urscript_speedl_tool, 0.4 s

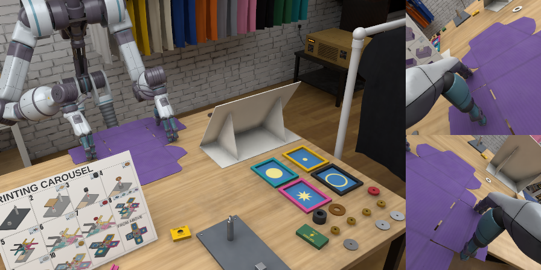R -545 880 1374, -5 100 8, 51 9 -85, 119, tips 21 -14 152, 30 130 153, 6 129 155. L -213 879 1496, -6 99 9, -52 -10 85, 119, tips 21 14 152, 30 -130 153, 6 -130 154. Base. Camera 907, -2 52 85, 100 4 0

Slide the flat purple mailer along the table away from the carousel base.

speedl(in_tool([0.001, -0.031, 0.003, 0.00, 0.00, 0.00]), a=5) # right
rq_move(0) # right
set_thumb([0.000, 0.000, 0.000]) # right
set_index([0.000, 0.000, 0.000]) # right
set_middle([0.000, 0.000, 0.000]) # right
speedl(in_tool([-0.001, 0.027, 0.005, -0.01, 0.00, 0.01]), a=5) # left
rq_move(0) # left
set_thumb([0.000, 0.000, 0.000]) # left
set_index([0.000, 0.000, 0.000]) # left
set_middle([0.002, 0.000, 0.000]) # left
set_base([0.000, 0.000, 0.000])
